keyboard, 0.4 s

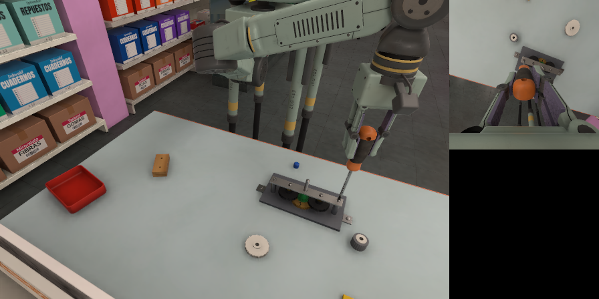R 258 306 393, 0 100 -1, -99 0 13, 30. Base. Camera 520, 0 63 78, 100 0 0

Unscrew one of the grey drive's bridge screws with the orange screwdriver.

> d2 w1 q51 x29
